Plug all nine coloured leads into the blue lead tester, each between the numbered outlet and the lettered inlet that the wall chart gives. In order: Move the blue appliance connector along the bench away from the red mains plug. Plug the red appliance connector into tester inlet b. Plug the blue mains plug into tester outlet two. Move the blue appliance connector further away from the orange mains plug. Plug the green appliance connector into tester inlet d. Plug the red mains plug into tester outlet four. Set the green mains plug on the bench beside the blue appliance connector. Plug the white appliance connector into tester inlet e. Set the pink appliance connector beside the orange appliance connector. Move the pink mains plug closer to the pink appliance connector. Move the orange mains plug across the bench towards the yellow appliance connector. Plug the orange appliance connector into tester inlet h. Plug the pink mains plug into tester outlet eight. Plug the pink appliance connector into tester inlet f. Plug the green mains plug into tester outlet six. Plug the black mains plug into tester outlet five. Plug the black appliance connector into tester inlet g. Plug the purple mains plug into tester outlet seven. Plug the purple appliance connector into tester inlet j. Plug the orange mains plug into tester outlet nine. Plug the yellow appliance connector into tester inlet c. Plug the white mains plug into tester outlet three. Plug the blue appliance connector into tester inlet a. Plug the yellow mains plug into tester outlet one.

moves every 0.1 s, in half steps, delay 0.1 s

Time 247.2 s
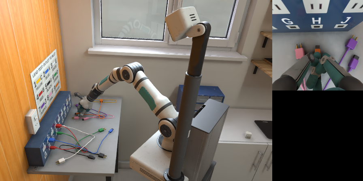C529 R407736579441581501566548558021t500524609i477509581m514518646r504492628l479493647e503625520

hold
hold
Rm496495500l506503500
Rl510504500
Rl510505500
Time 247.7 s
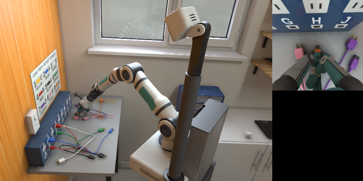C529 R408736579441581501566548558020t500524608i478509581m513517646r504492628l480493647e503625520

Rl510505498
Rm498498500
Rm496497500l503503497
Rm494496499l497501498
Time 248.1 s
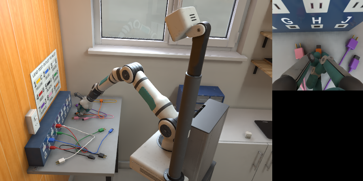C529 R408736579441581501566548558018t500524609i477509581m512514647r504492628l488496648e503625520

Rm493495497l489499500
Rm492495496l489499500
Rm493497495l490499499
Rm497499496l495500500
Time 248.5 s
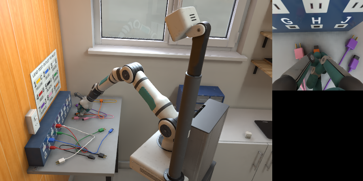C529 R408736579441581501566548558014t500524608i478509582m507511646r504493629l481494647e503625520

Rm502502498l501501501
Rm508504501l510503500
Rm502495500l507502501
Rm490483487l506502501
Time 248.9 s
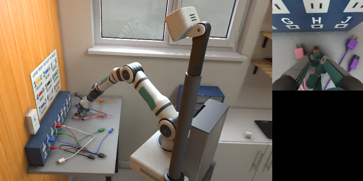C529 R408736579441581501566548558015t500524608i477509582m507512644r504493629l481494647e503625520

Rl519506489
Rm486486485l521508486
Rm484488485
Rm482490484
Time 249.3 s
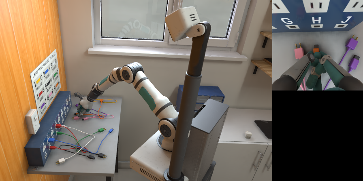C529 R408736579441581501566548558012t500524609i477509581m508504641r504492629l485492647e503625520

Rm482489484l517511488
Rl516513489
Rm485486483l515514489
hold
